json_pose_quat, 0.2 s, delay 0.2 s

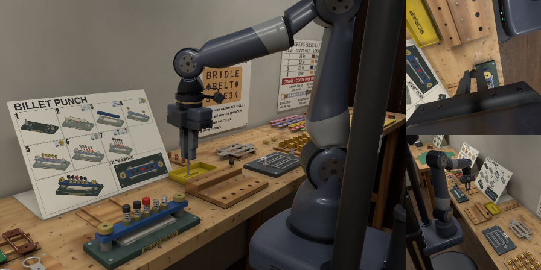R 331 202 149, 0 -1 -100, -100 -1 0, 15. Base. Camera -239 779 413, 65 -72 -26, -74 -68 3
{"arm": {"position": [0.331, 0.202, 0.149], "rotation": [0.001, 0.711, -0.703, 0.004], "gripper": 0.015}, "base": [0.000, 0.000, 0.000]}

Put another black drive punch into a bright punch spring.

{"arm": {"position": [0.309, 0.293, 0.155], "rotation": [-0.001, 0.711, -0.703, 0.001], "gripper": 0.000}}
